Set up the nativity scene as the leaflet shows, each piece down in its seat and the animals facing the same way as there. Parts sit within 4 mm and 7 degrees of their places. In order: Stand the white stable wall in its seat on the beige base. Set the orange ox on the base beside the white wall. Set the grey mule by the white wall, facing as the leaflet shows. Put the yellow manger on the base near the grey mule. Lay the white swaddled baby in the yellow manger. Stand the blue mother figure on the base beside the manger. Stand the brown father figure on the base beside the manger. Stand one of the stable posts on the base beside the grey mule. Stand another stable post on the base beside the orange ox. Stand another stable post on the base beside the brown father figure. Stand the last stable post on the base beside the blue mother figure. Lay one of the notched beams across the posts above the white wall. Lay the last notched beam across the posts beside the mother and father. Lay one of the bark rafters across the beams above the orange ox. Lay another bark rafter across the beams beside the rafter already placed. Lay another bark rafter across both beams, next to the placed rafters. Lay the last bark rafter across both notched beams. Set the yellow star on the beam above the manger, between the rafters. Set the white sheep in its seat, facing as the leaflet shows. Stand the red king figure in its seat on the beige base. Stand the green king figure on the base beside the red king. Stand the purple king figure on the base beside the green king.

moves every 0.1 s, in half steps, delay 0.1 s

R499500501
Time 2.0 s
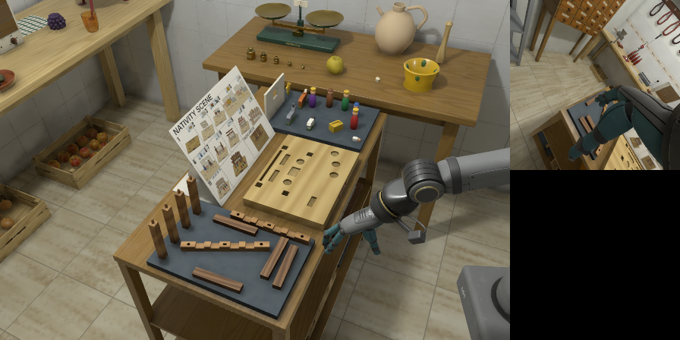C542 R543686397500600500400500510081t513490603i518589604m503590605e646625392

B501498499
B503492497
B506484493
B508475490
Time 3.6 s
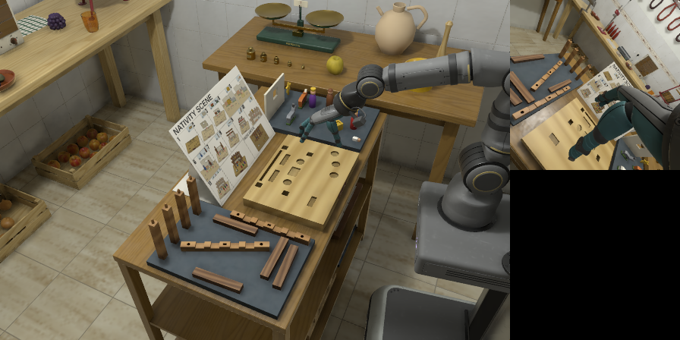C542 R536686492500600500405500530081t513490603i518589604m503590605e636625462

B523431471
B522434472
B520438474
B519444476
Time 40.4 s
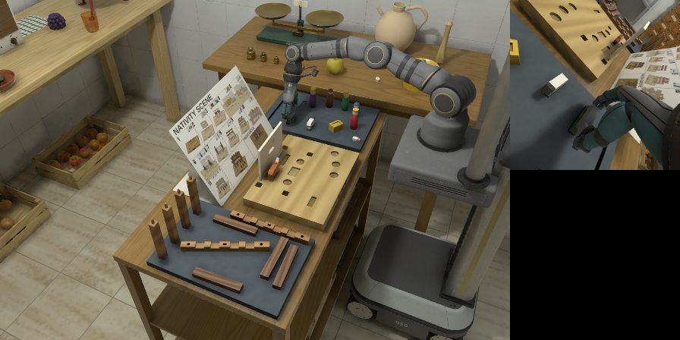C542 R523744610510597521456523413066t513501605i518579606m503579605e593677585

R499420475500562500500
R499442462498574499500
R500456455498578499500
R499468448497580501500
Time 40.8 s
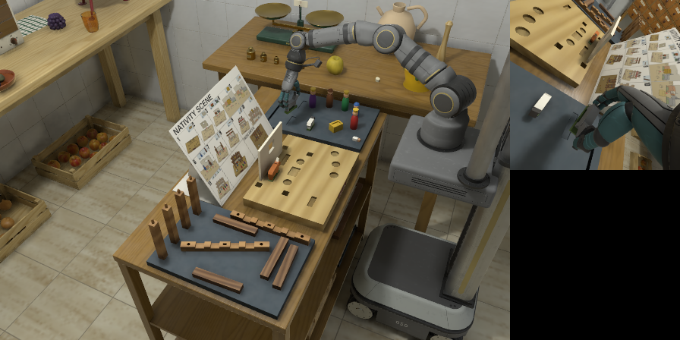C542 R523730607515597517432523431066t513501605i518579606m503579605e599661583

R499476444500580500500
R499480439500582500500
R499484435500580500500
R499488435499578502500
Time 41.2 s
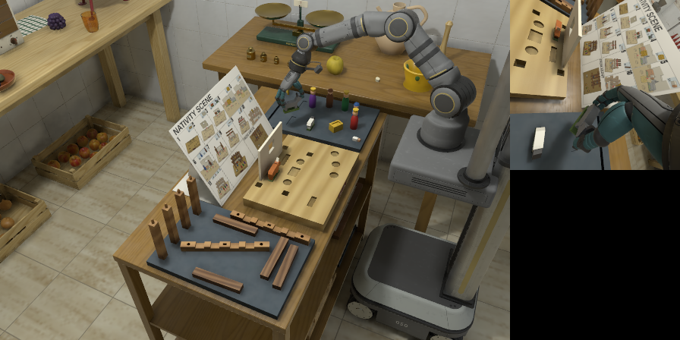C542 R523726597522597508408523469066t513501605i518579606m503579605e604647575

R499490435499576502500
R499492437498572499500
R501494438498570499500
R500496440498566499500
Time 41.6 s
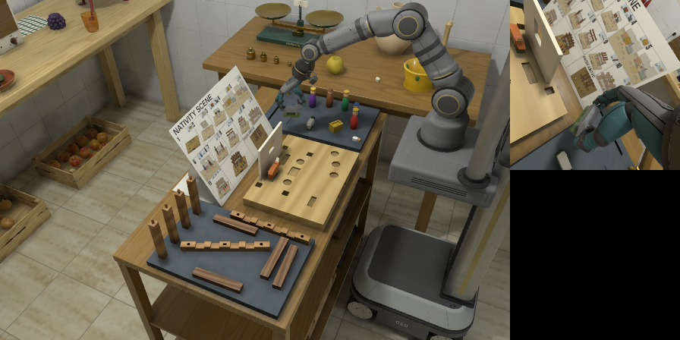C542 R523724585522597497403522513066t513501605i518579606m503579605e605639562

R500498440500564500500
R499498442500564500500
R500500440500566500500
R501500438500570500500
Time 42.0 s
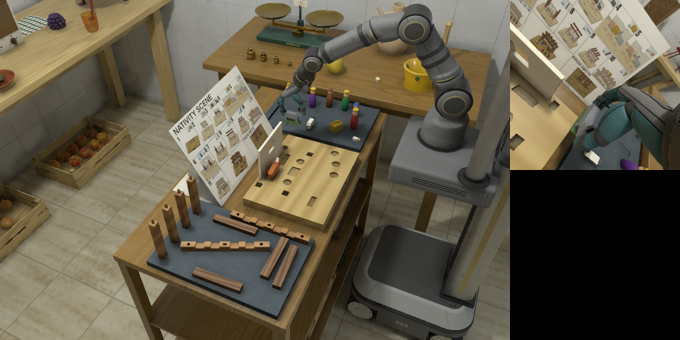C542 R523724575520597489415523548066t513501605i518579606m503579605e604636550

R502500436500572500500
R501502434501576498500
R501504434500578500500
R501508434500580500500
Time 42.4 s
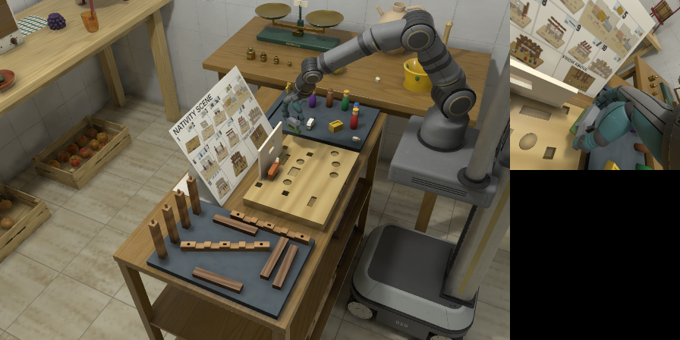C542 R523724564514597481442523578066t513501605i518579606m503579605e603637540

R502510436500580500500
R502514441500582500500
R502518445500582500500
R502524450500582500500
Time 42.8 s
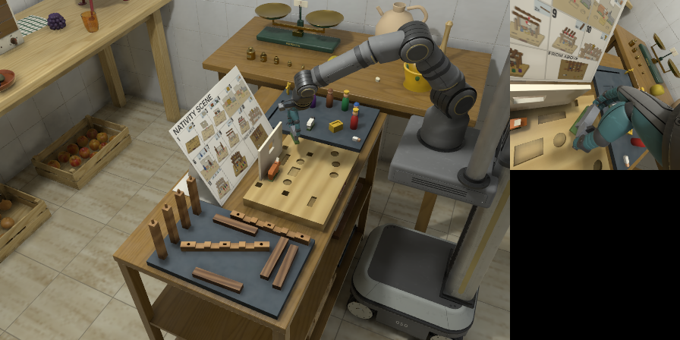C542 R523725552504597477484523596066t513501605i518579606m503579605e599641531

R501534456500578500500
R501552465498568499500
R502568479498556499500
R503562490498536499500
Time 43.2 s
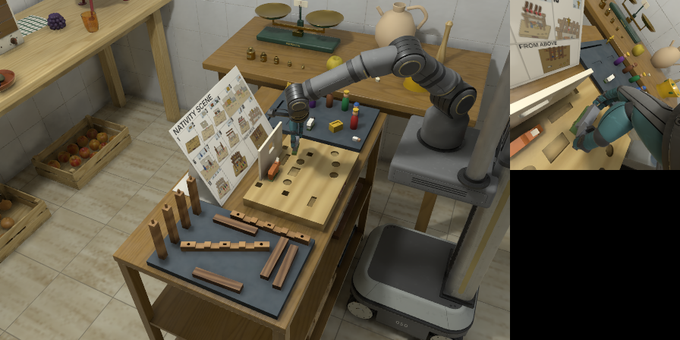C542 R523731544493597478529523593066t513501605i518579606m503579605e593648525

R502544496
R502520501
hold
hold
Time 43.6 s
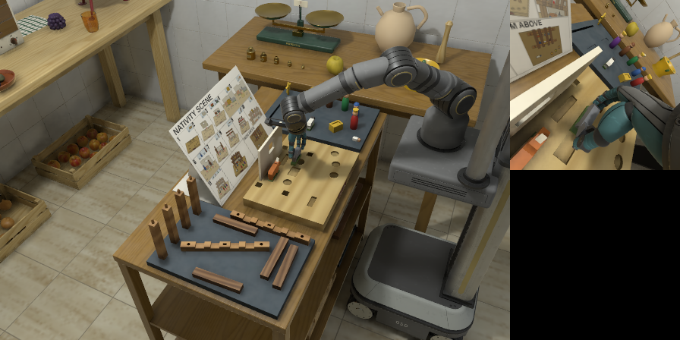C542 R523740543490597479544523587066t513501605i518579606m503579605e589654524

hold
hold
R490500506502500501500
R480500510
R465502516504500502500
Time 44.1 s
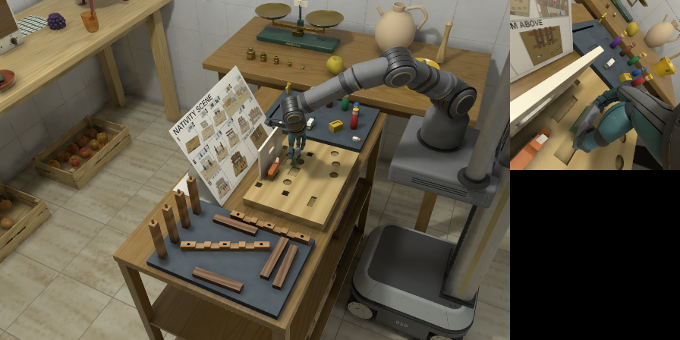C542 R522740543490597480543523587066t513501605i518579606m503579605e589654524

R459502520
R462504519
R468506516501500503500
R481506511
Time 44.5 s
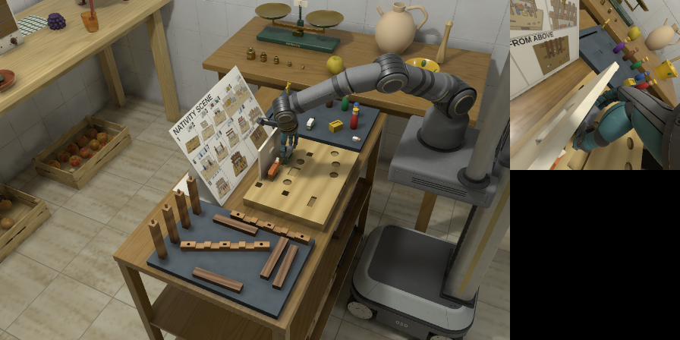C542 R516741546490598481543522587066t513501605i518579606m503579605e585659526

R490506506
R498508504
R500512500
R502512501
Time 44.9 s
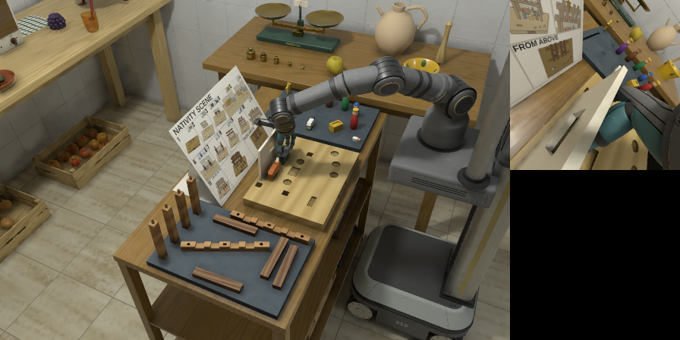C542 R514742547489598481543522587066t513501605i518579606m503579605e583662527

R502512501
R501508503
hold
hold
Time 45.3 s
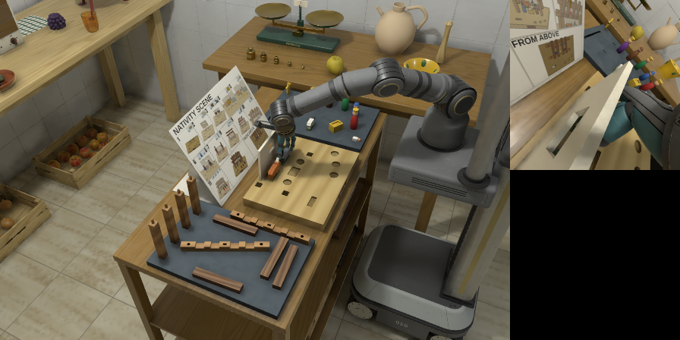C542 R514744547488598481543522588066t513501605i518579606m503579605e583663527

hold
R501494503
R502486501
R502478501
R507474499
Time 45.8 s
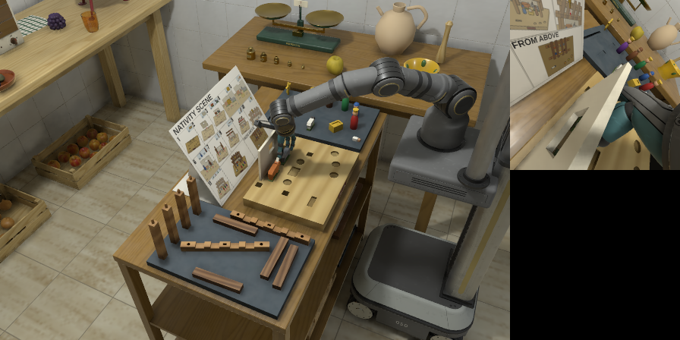C542 R514743547488598481543522587066t513501605i518579606m503579605e583663527

R519480494
R532488489498500499500
R544496483497500496500
R545498482
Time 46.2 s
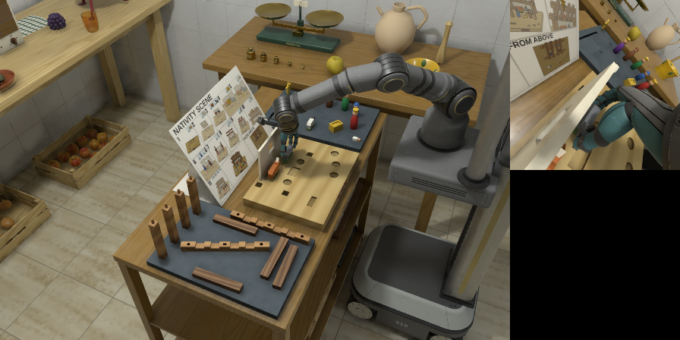C542 R517740545489598481543522587066t513501605i518579606m503579605e585659526

R536498486
R521498493498500499500
hold
hold
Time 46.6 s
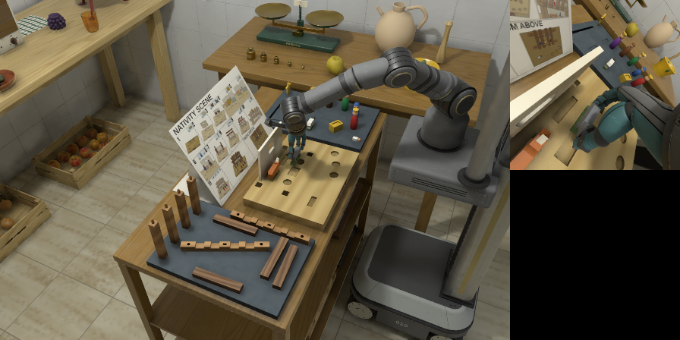C542 R523740543490597480543523587066t513501605i518579606m503579605e589654524

R502500501
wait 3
R490500506
R480500510502500501500
R465502516
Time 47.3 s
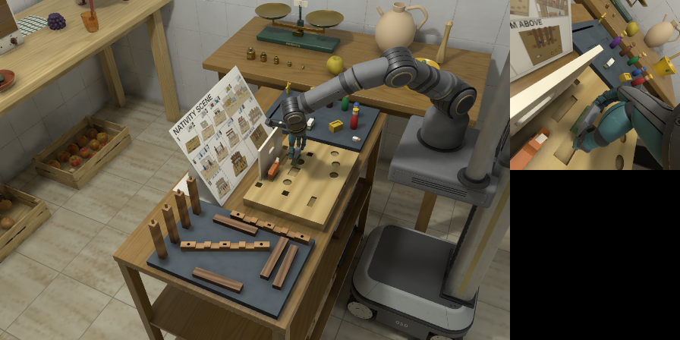C542 R523740543490597480543523587066t513501605i518579606m503579605e589654524

R457502519503502504500
R462506519
R471506515503502504500
R485508508
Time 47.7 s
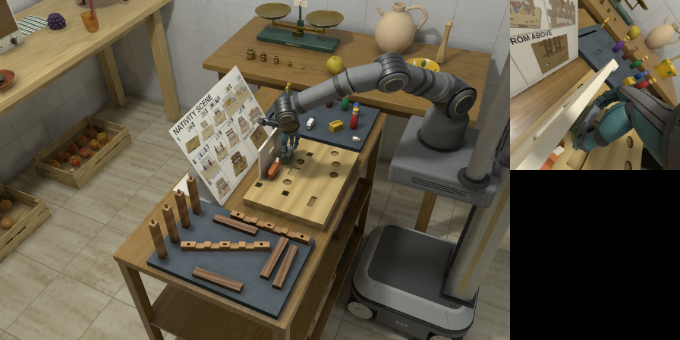C542 R516741545489598481544522587066t513501605i518579606m503579605e585659526

R491506505
R498510504
R499510502
R502512501
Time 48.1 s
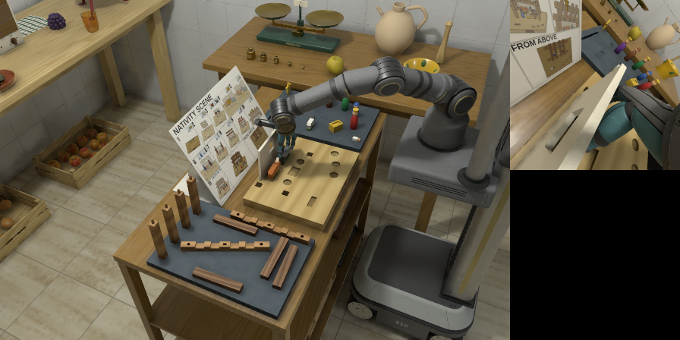C542 R514742546488598482544521587066t513501605i518579606m503579605e584662526

R502512501
hold
hold
hold
